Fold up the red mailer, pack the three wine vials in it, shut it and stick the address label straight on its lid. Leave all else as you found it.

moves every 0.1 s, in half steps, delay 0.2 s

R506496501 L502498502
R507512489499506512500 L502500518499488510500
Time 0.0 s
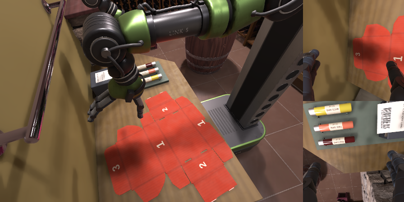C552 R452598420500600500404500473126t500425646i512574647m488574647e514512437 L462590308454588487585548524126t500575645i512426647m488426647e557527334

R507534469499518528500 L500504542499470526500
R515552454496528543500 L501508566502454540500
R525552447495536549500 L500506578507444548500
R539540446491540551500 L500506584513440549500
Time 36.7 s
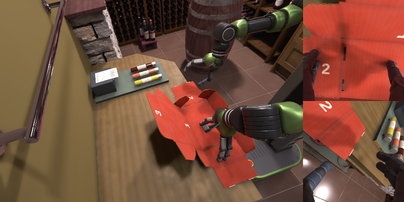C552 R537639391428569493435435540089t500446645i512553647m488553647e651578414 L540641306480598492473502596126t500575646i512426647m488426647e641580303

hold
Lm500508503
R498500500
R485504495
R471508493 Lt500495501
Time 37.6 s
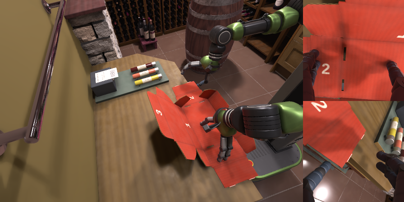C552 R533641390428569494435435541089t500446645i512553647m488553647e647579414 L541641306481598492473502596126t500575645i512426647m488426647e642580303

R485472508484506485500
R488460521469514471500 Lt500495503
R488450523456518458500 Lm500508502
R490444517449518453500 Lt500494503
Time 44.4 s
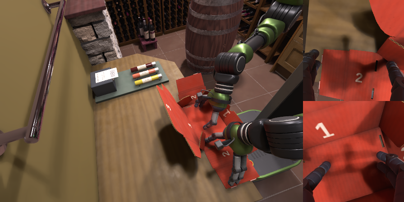C552 R537640333464593501493496600090t500446645i512553647m488554647e620581406 L540634287473595481470510595126t500576645i512426647m488426647e644580301

L502500496
Rm500490502 L523492486t500499500
L538488478
L546480475t500499501
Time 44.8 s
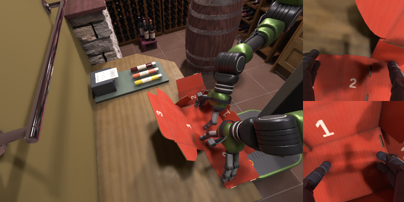C552 R537640333464593501493496600090t500446646i512553647m488554647e620581406 L537635288473595481470510595126t500577645i512426647m488426647e641580301

Rt500502500i500498500m500495501 L557456472490496497500t500499501
Rt500506500i500496500 L573432470481492494500
Rt500510500i500493500m500492500 L597430470481492492500
Rt500508500i500495500 L620446470489494491500
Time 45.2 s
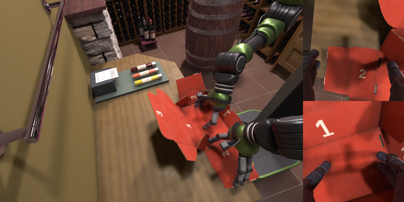C552 R537640333464593501493496600090t500446646i512552647m488554647e620581406 L545631284474594479469512594126t500576646i512426647m488426647e647581302

Rt500505501i500499500m500493501 L636466472495498492500
Rt500503501i500502500m500493501 L642478478499500494500
Rt500502501i500503500m500494502 L644488493499500494500
Ri500503500m500495501 L636500510
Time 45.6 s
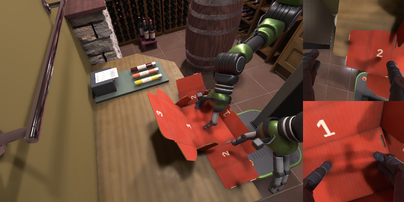C552 R537640333464593500493497600087t500447645i512547647m488556645e620581406 L564622279478594473467519593126t500575646i512426647m488426647e660581305

Rt500501500i500503500 L601526520
Rm500496501 L557552522
L516572518
Rt500501501i500501500 L489574511500500500500
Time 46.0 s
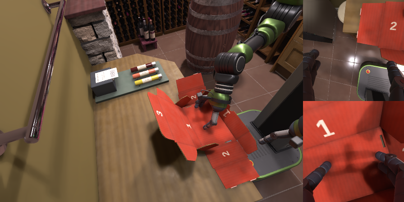C552 R537640333464593500493497600089t500447645i512550647m488555645e620581406 L583623280479594473468520593126t500575646i512426647m488426647e677579314

L470546497502500504500
Ri500501500 L454510483503502506500
L441488478507502505500
L434482479508502503500
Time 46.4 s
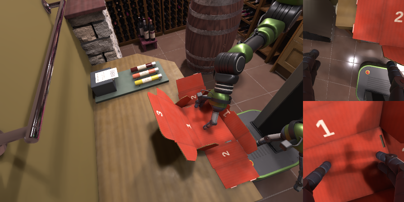C552 R537640333464593500493497600090t500446645i512551647m488555645e620581406 L582633281479594473468519593126t500575646i512426647m488426647e679578314

L429488489512502497500
L428496499515502490500
L429506517517502484500
L437512532516502480500
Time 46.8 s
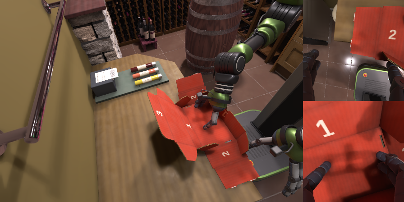C552 R537640333464593500493497600090t500446645i512552647m488555645e620581406 L572631278478595478469515594126t500575646i512426647m488426647e670580311

L451514549512502477500t500500499
L468510562510500475500
L489510569506500479500
L505510570505500485500t500502499
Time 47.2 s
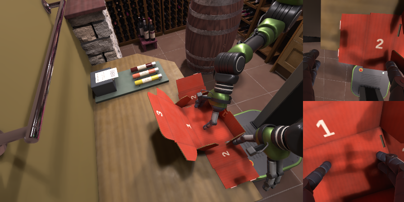C552 R537640333464593500493497600090t500447645i512552647m488555645e621581406 L563632284488598485471511595126t500574646i512426647m488426647e657581305

L516514561
L521514548t500503499
L517512532t500503499
L512508517
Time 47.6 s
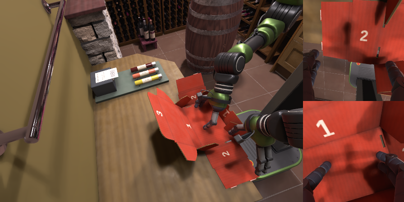C552 R537640333464593500493497600090t500447645i512552647m488555645e621581406 L564634294496599487472511595126t500574645i512426647m488426647e654581304

L499500494
L487492475
L478486462
L477484456498500502500
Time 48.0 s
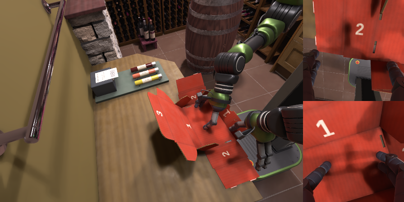C552 R537640333464593500493497600090t500447645i512552647m488555645e620581406 L566635296496599488472511595126t500576645i512426647m488426647e657581305

L496482456491498511500t500500501
L514478456482498522500t500499501
L532474459475496531500
L540472458473496533500
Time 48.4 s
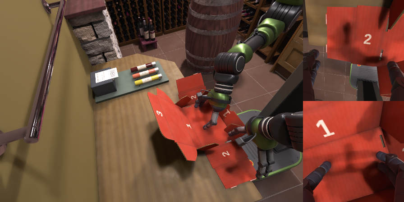C552 R537640333465593500493497600090t500447645i512552647m488555645e621581406 L563632289493599486471512595126t500577645i512426647m488426647e654581304

L545476451486488522500
L543482443505480506500
L523488447523468492500
L500492460538458482500
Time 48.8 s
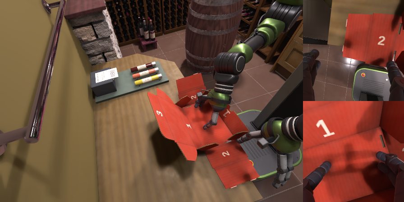C552 R537640333464593500493497600090t500446645i512552647m488555645e620581406 L569628282479595475466517592126t500575646i512426647m488426647e666581308

L481494474546452477500
L472494483548450475500
L469494487550450475500
L467496489550450475500
